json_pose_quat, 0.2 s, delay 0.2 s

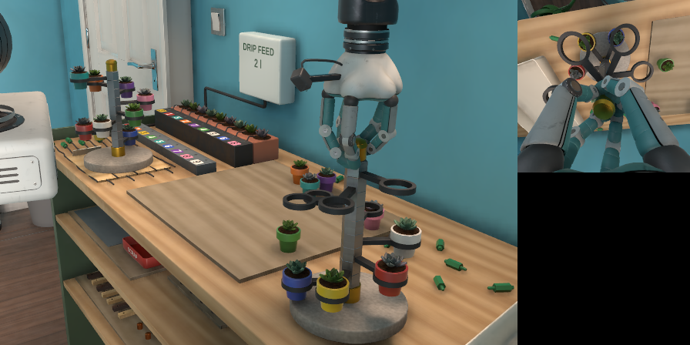R 569 -145 249, -1 -1 -100, 74 67 -1, 22, tips 0 -16 144, 8 -18 143, 18 -11 136, 19 9 133, 0 17 133. Camera 160 -844 504, 33 89 -33, 94 -35 0
{"arm": {"position": [0.569, -0.145, 0.249], "rotation": [0.002, -0.407, -0.914, 0.005], "gripper": 0.022, "thumb": [0.000, -0.016, 0.144], "index": [0.008, -0.018, 0.143], "middle": [0.018, -0.011, 0.136], "ring": [0.019, 0.009, 0.133], "little": [0.000, 0.017, 0.133]}}

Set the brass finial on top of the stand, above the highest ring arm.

{"arm": {"position": [0.568, -0.144, 0.259], "rotation": [0.000, -0.406, -0.914, 0.001], "gripper": 0.040, "thumb": [0.000, 0.020, 0.112], "index": [-0.031, 0.010, 0.092], "middle": [-0.019, -0.026, 0.097], "ring": [0.019, -0.026, 0.100], "little": [0.033, 0.000, 0.101]}}
